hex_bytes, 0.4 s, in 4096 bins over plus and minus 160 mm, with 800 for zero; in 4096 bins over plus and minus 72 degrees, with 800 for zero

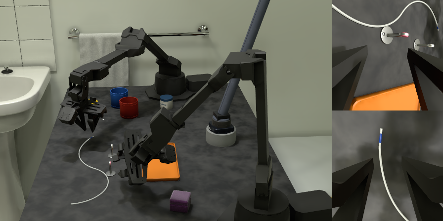R -270 709 1449, 4 97 22, 92 5 -38, 28. L -137 700 1189, -46 65 60, -12 -72 68, 40. Camera 760, 0 41 91, 100 1 0

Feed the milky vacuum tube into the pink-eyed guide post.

7A37B38CB8047B37BBA1D80080080080080080064D
